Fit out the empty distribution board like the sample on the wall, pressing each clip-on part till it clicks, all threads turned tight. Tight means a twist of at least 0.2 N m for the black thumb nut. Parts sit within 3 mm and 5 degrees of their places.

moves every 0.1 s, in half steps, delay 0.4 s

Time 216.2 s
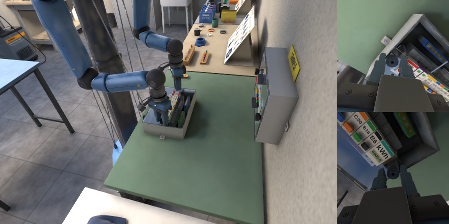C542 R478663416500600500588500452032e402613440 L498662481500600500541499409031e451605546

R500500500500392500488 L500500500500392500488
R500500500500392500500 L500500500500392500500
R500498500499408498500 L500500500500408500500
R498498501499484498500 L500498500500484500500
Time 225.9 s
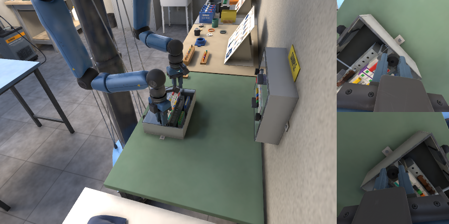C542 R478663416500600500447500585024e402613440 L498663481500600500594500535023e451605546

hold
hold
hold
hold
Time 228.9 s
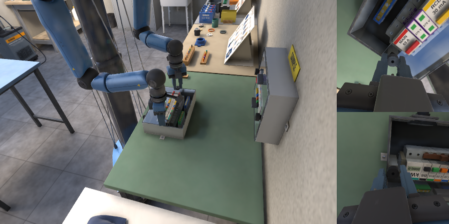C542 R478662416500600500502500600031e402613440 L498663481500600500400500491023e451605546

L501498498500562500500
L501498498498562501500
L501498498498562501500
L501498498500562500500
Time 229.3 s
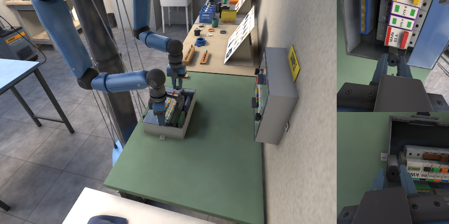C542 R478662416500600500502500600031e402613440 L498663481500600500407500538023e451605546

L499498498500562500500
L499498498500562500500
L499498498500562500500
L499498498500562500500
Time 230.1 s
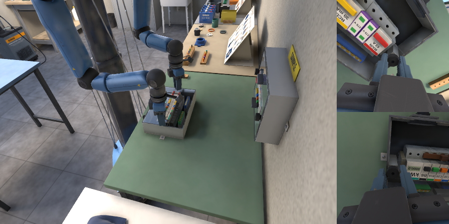C542 R478663416500600500502500600031e402613440 L498663481500600500475500597023e452605546

hold
hold
hold
R500500500500456500500
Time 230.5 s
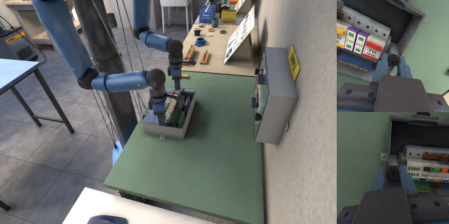C542 R478662416500600500502500600031e402613440 L498663481500600500491500600023e451605546

R500500500500414500500
R500500500500398500500
R500498500500396500500
R500498500500396500500
R500500500500398500500
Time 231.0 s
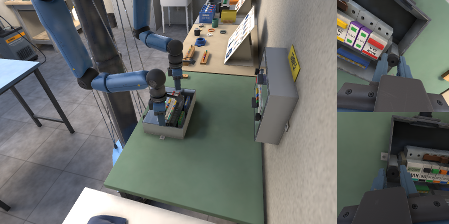C542 R478663416500600500480500598031e402613440 L498663481500600500490500600023e451605546

R500500500500398500500
R500500500500396500500
R500500500500396500500
R498500501500396500500
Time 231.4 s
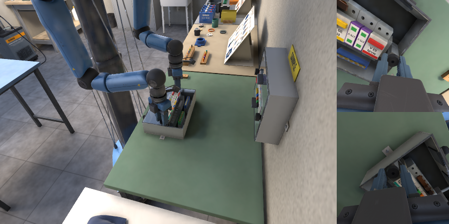C542 R478662416500600500417500555031e402613440 L498663481500600500490500599023e451605546

R498500499500396500500
R499498498500398500500
R502498499500398500500
R500500500500398500500
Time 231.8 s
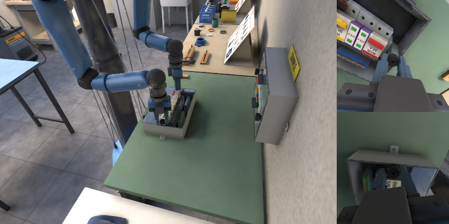C542 R478663416500600500402500481031e402613440 L498663481500600500490500599023e451605546

R500500500501398502500
R500500500500396500500
R500500500500396500500
R498500501500398500500
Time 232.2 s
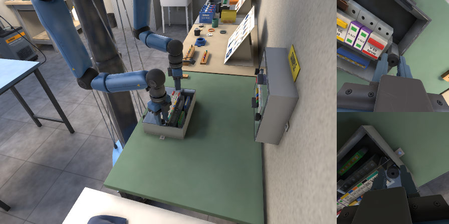C542 R478662416500600500444500417031e402613440 L498663481500600500489500599023e451605546

R500498500500396500500
R500500500500404500500
R500500500500440500500
hold
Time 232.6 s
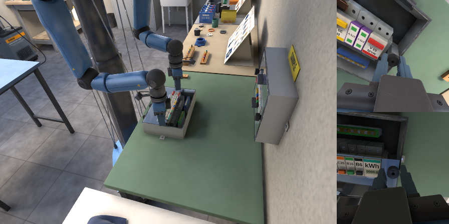C542 R478663416500600500519500402031e402613440 L498663481500600500489500599023e451605546

hold
R500500500500500500482
hold
hold
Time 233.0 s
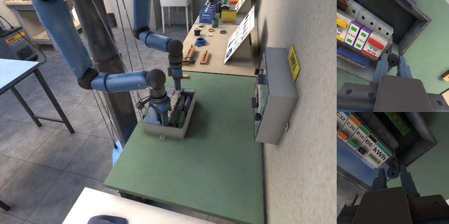C542 R478663416500600500568500427031e402613440 L498663481500600500489500599023e451605546

hold
hold
hold
hold
hold
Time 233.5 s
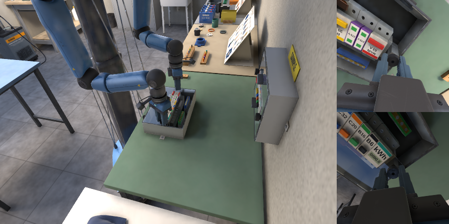C542 R478663416500600500568500427024e402613440 L498663481500600500489500599023e451605546

R500498500500534500500
R500498500500568500500
R500498500500580500500
R500498500500578500500
R500498500500572500500
R500498500500564500500
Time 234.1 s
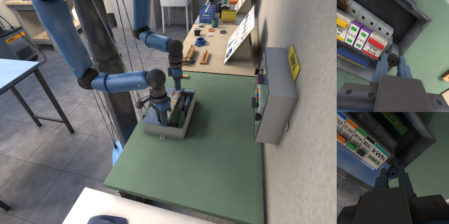C542 R478663416500600500548500412024e402613440 L498663481500600500489500599023e451605546

R500498500500546500500
R500498500500530500500
R500498500500524500500
R500498500500522500500
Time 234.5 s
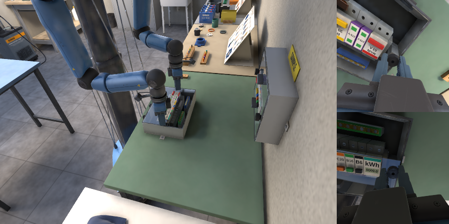C542 R478663416500600500496500400024e402613440 L498663481500600500489500599023e451605546

R500498500500522500500
R500498500500522500500
R500498500500522500500
R500500500500494500500
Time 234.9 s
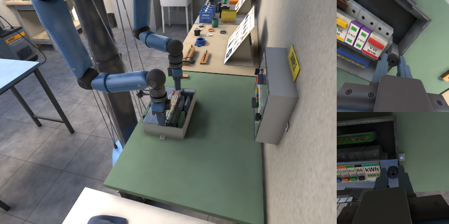C542 R478663416500600500477500403023e402613440 L498663481500600500489500599023e451605546

hold
hold
hold
hold
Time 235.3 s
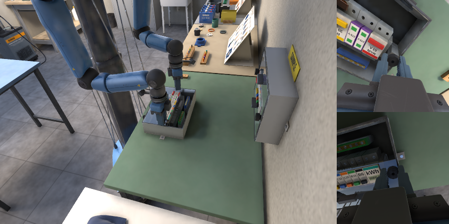C542 R478663416500600500469500405023e402613440 L498663481500600500489500599023e451605546

R500500500500498500510 L500500500500500500510
hold
R500498500 L500498500
hold
R500500500500498500500
hold
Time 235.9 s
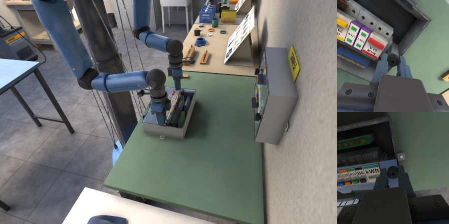C542 R478663416500600500471500404024e402613440 L498663481500600500489500599023e451605546

hold
R500498500
R500496500 L500498500
R500494500 L500496500
R498486499500500500527 L501486502500500500527
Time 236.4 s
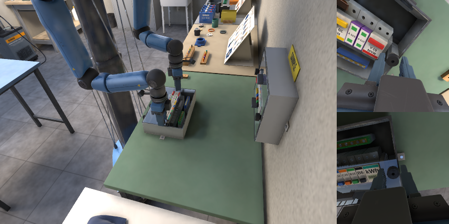C542 R478663416500600500472500404033e402613440 L498663481500600500489500599033e451605546

R495470497 L499468504
R492452494 L496450509
R486434487 L495434520
R483434484499500498500 L496434524
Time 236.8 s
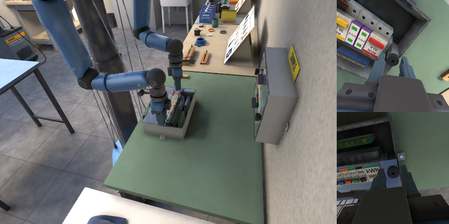C542 R478661416500600500472500404033e402613440 L498661481500600500489500599033e451605546

R484448486496500493500 L495448520
R487470489496500493500 L495468514
R495488495
R500496500499500498500 L501498502
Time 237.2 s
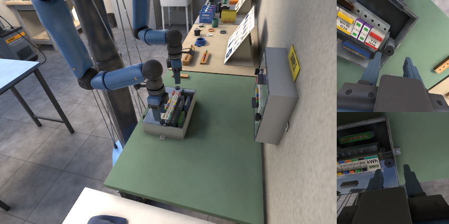C542 R476648414501600500472500404059e403613439 L497648484500600500489500599060e449604546

hold
L502500499
hold
hold
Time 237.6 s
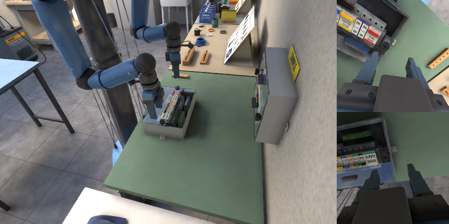C542 R474644412505600498472500404060e401613440 L497644486500600500489500599060e448604547

hold
hold
hold
hold
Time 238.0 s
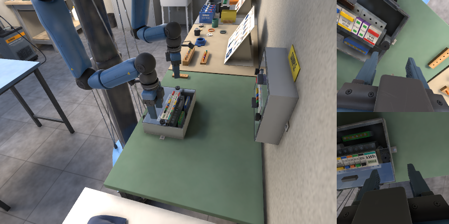C542 R474644412505600498472500404060e401613440 L497644486500600500489500599060e448604546

hold
hold
hold
hold
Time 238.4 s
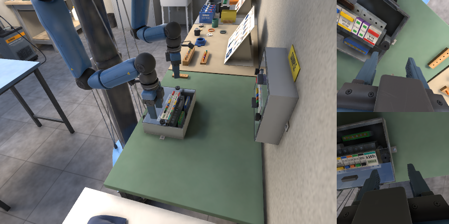C542 R474644412505600498472500404060e401613440 L497644486500600500489500599060e448604546

hold
hold
hold
hold
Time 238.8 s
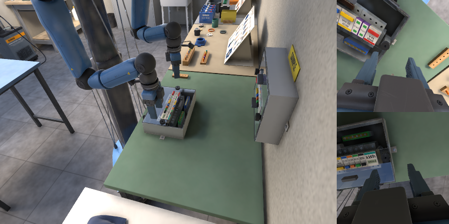C542 R474644412505600498472500404060e401613440 L497644486500600500489500599060e448604546

done
